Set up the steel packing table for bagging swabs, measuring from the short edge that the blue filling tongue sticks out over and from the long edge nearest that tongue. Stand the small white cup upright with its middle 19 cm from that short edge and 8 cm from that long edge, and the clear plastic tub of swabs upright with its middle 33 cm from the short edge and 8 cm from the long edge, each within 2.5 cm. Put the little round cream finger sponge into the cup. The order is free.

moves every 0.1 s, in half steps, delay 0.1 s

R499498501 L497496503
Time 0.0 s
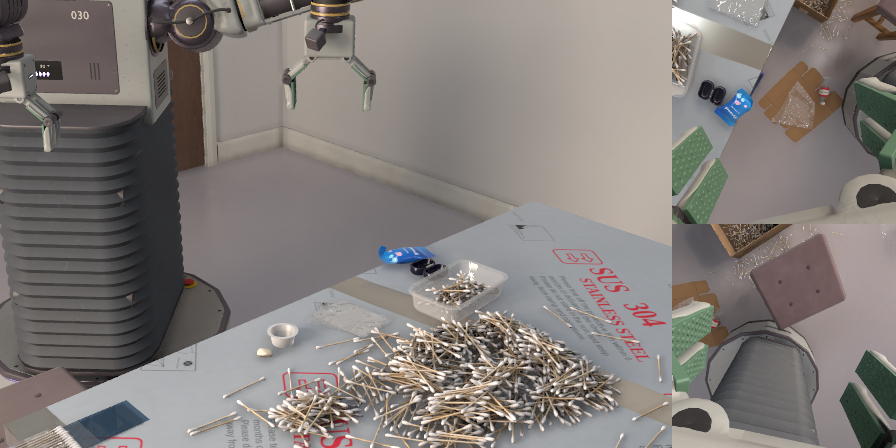C523 R373613593499600501400499502112e279568627 L502596607500600500400500502112e515554706

L496506499497500500500
L494522489492500500500
R497496503 L490546476486500500500
L484566465480500500500
L481580456475500500500
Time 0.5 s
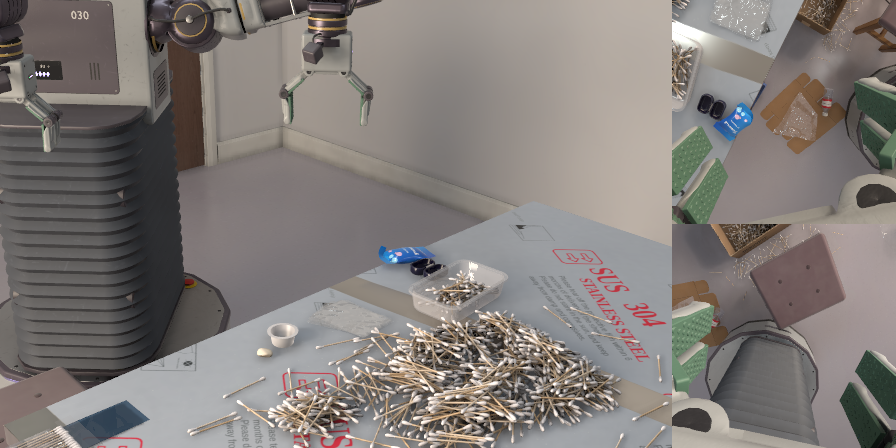C523 R373613593499600501400499502112e279568627 L500606601500600491400500502112e516559706

L480586452472500500500
L477586449472500500500
L476584448472500500500
L476578442475500500500
L474570438480498500500
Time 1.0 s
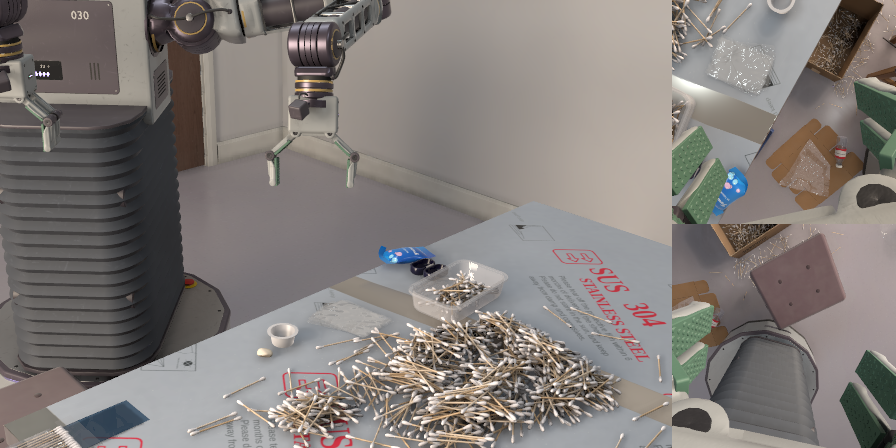C523 R373613593499600501400499502112e279568627 L495630586500595468400500502112e518568703

L476560439483498500500
L478546445486498500500
L480534449490498499500e491594458
L478528448492500500500e486582455
L476526439493500499500e477584444
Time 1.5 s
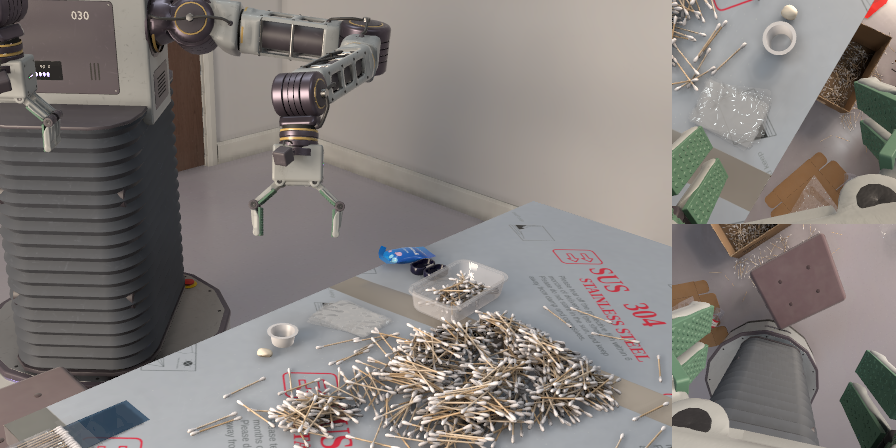C523 R373613593499600501400499502112e279568627 L489643571499591458400500501112e517593692

R499498501 L474530432496498499500e467588434
L470528425496498499500
L467526420
L468522427499498499500
L476514445e456544442
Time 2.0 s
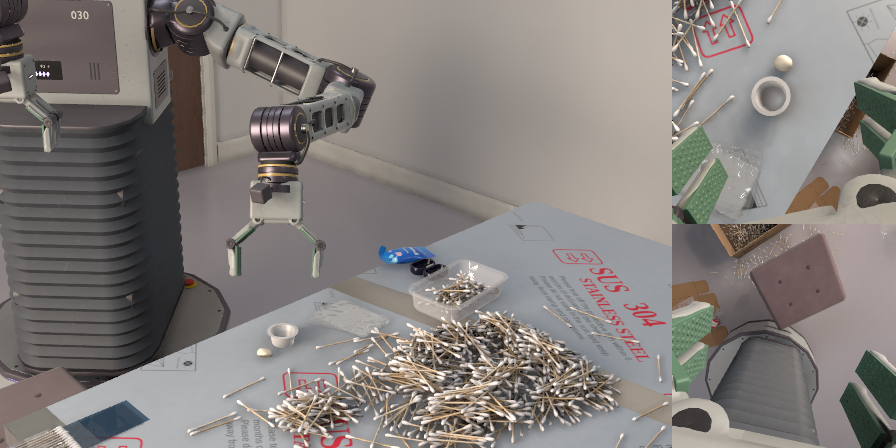C523 R373613593499600501400499502112e279568627 L481651551500590457400500500112e506612673

L487506468e470528465
L496500487
hold
hold
hold
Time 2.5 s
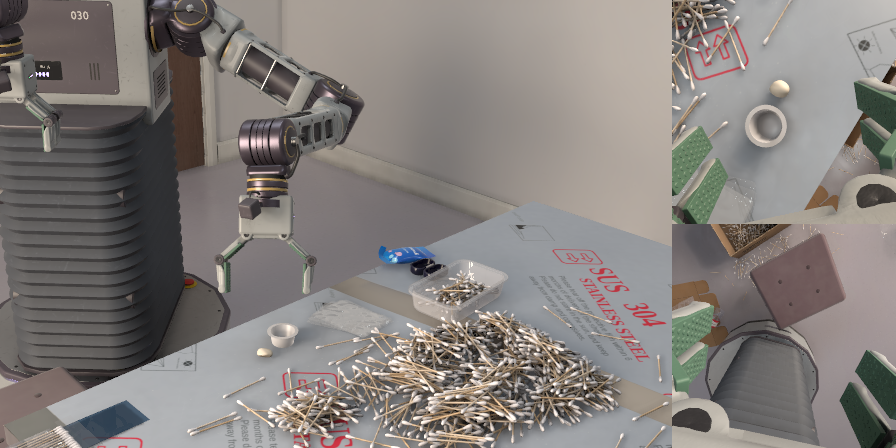C523 R373613593499600501400499502112e279568627 L480653546500590456400500499112e502616668

hold
hold
L499494504
L499492504
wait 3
L500498494500506500460
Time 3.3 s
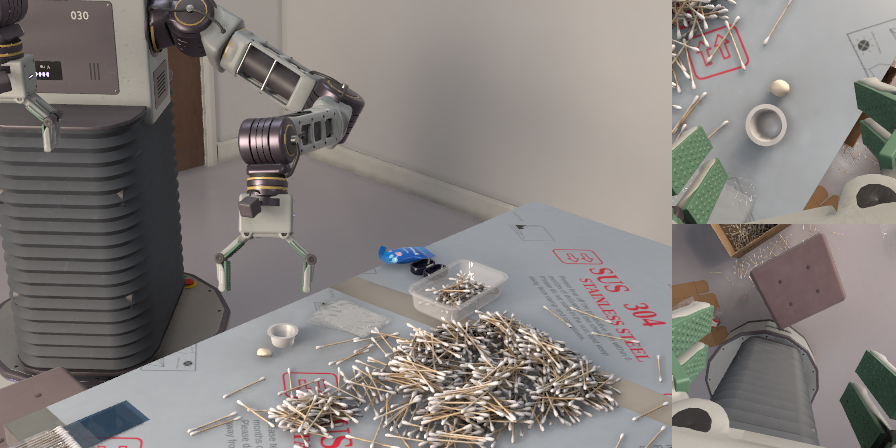C523 R373613593499600501400499502112e279568627 L480652546501590456400500499112e502615669

L498500484500512500460
L497502477500516500460
L497502472499520499460
L498502470499522499465
L498504470500522500500
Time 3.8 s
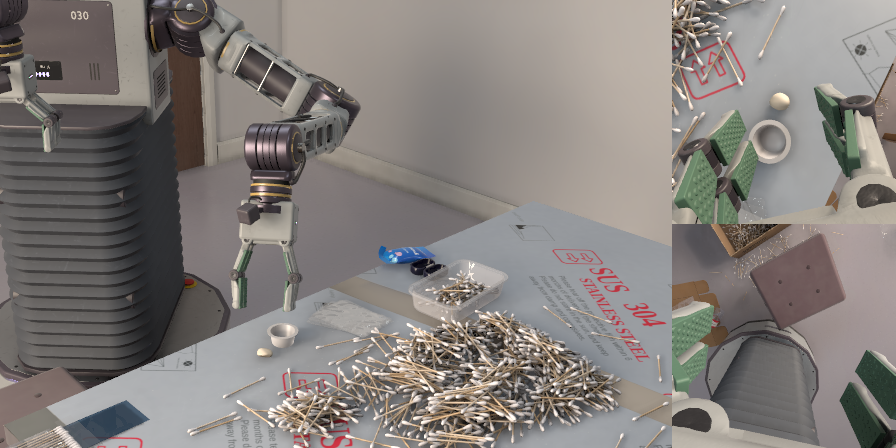C523 R373613593499600501400499502112e279568627 L480654541495590457401500513051e499616663

L498504470500522500500
L497504472500522500500
L498508473499520499500
L498514476499518499500
L498520484497512500500
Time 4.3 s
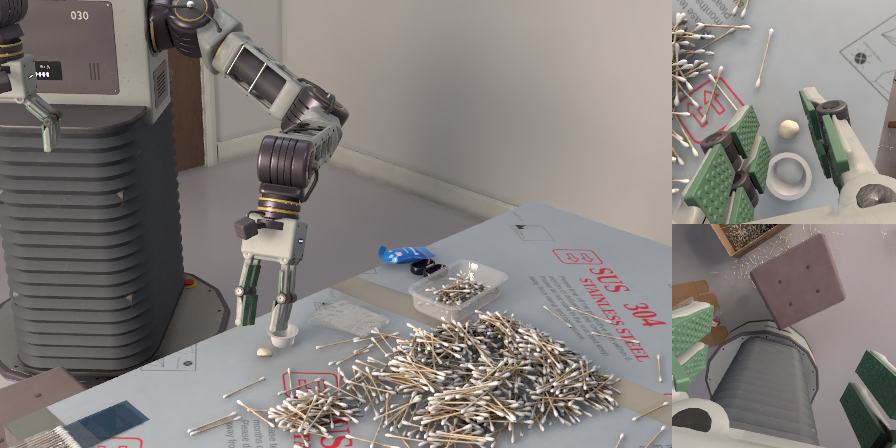C523 R373613593499600501400499502112e279568627 L480657532486590459406500533039e492617655

L499522496
L499522501
L499520501
L499520499500500500500
L497518500
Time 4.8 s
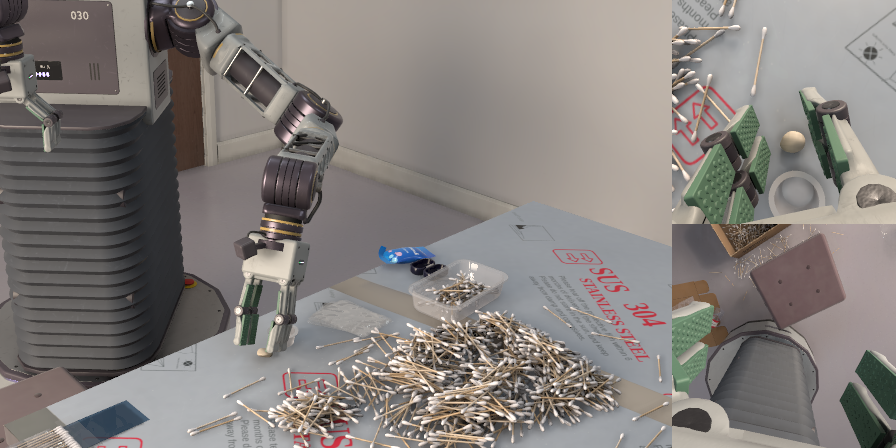C523 R373613593499600501400499502112e279568627 L480664531484590459407500537039e491619655

L497508503
hold
hold
L499498501501500499475
hold
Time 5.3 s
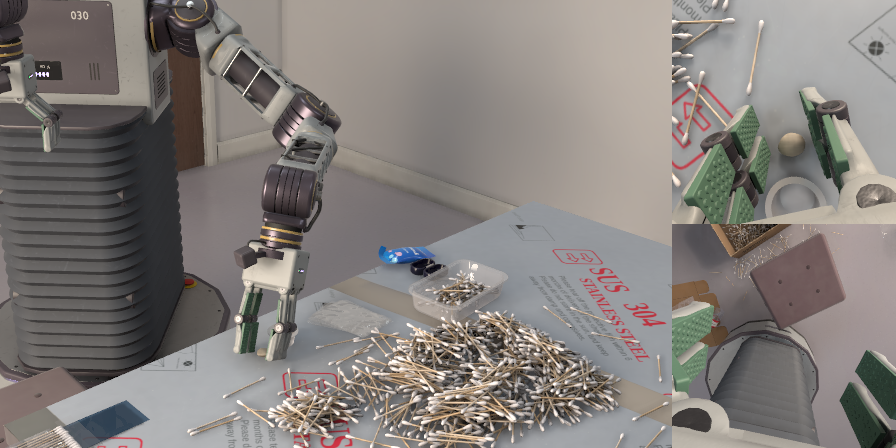C523 R373613593499600501400499502112e279568627 L479666530484590459407500537039e490619655

hold
hold
hold
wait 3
L500484500
L501468501
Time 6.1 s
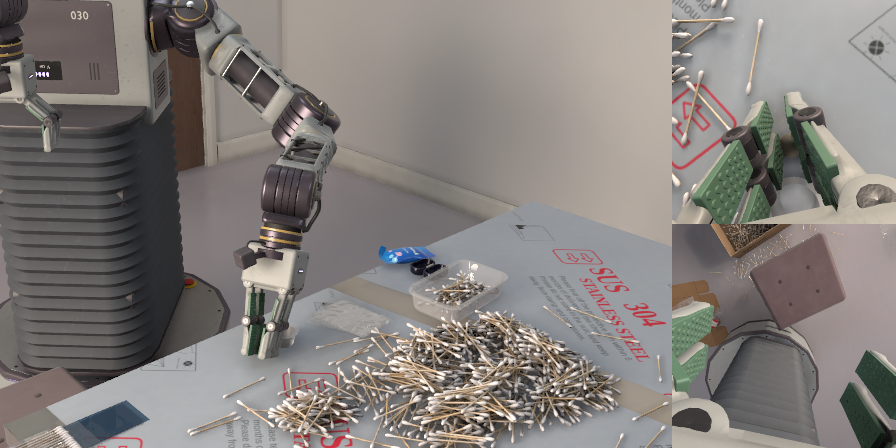C523 R373613593499600501400499502112e279568627 L479666530484590460407500537014e490619655

L500448506497498500500
L503440511497496500500
L513450530500486500500
L520466548501476501500
L523484556500474500500
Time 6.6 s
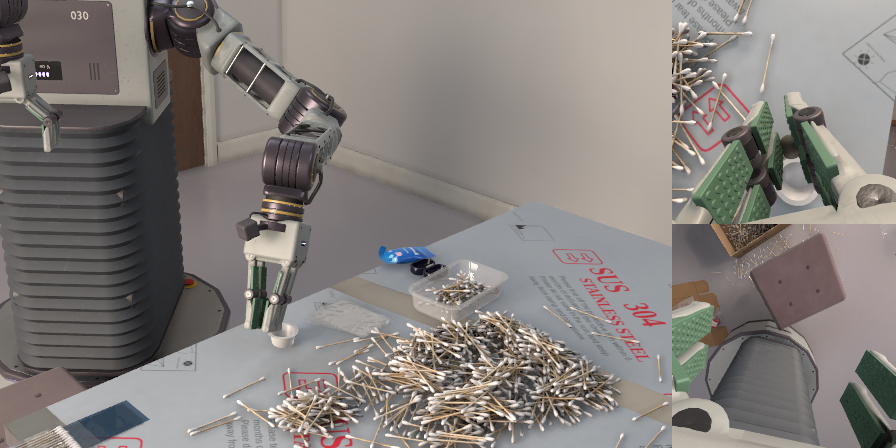C523 R373613593499600501400499502112e279568627 L482654535487590458404500529014e497616660

L523492554500476500500
L517496542501480501500
L511494528501486501500e516490521
L506496514
L501496504500498500500
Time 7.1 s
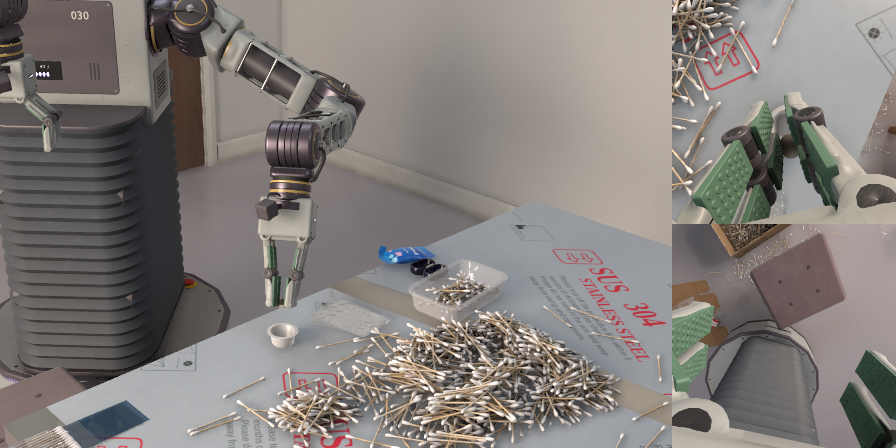C523 R373613593499600501400499502112e279568627 L486653545495590456401500512014e503614669

hold
L497496503
L499496501
L497502492
L496510482
L496518479
